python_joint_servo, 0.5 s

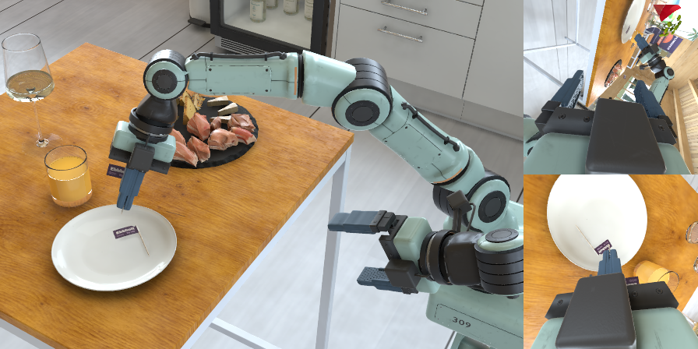R joints 29 20 -33 52 23 70 -96, 331 -642 70, 39 -16 -91, 49 -80 35, 0. L joints -32 28 13 87 39 44 18, 306 -250 137, -10 -89 -45, 12 -46 88, 94. Torso joints 291. Camera 1014 -2 864, -68 -38 -63, -51 86 2
right.servo_j([0.512, 0.347, -0.583, 0.907, 0.399, 1.222, -1.679])
right.gripper.move(0.000)
left.servo_j([-0.566, 0.480, 0.222, 1.512, 0.674, 0.772, 0.321])
left.gripper.move(0.094)
torso.move(0.291)

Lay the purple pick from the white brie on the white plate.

right.servo_j([0.629, 0.418, -0.392, 1.015, 0.792, 0.948, -1.763])
